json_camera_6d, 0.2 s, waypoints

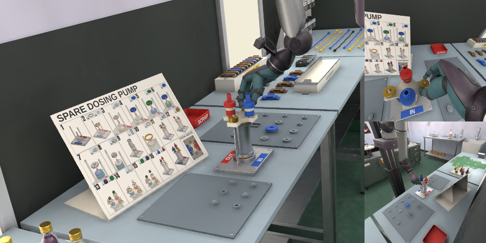R 187 -49 1316, -30 95 8, -47 -22 86, 14, tips 15 26 125, 15 67 126, 6 43 73, -10 40 65, -22 39 59. Base. Camera 1369, -13 -94 -32
{"arm": {"position": [0.187, -0.049, 1.316], "rotation": [-0.832, -0.218, -0.510, -0.466, -0.223, 0.856], "gripper": 0.014, "thumb": [0.015, 0.026, 0.125], "index": [0.015, 0.067, 0.126], "middle": [0.006, 0.043, 0.073], "ring": [-0.010, 0.040, 0.065], "little": [-0.022, 0.039, 0.059]}, "base": [0.000, 0.000, 0.000]}

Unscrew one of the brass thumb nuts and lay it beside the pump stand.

{"arm": {"position": [0.191, -0.049, 1.315], "rotation": [-0.931, -0.301, -0.206, -0.106, -0.316, 0.943], "gripper": 0.008, "thumb": [0.015, 0.031, 0.124], "index": [0.015, 0.064, 0.125], "middle": [0.006, 0.043, 0.074], "ring": [-0.010, 0.040, 0.066], "little": [-0.021, 0.039, 0.059]}, "base": [0.000, 0.000, 0.000]}
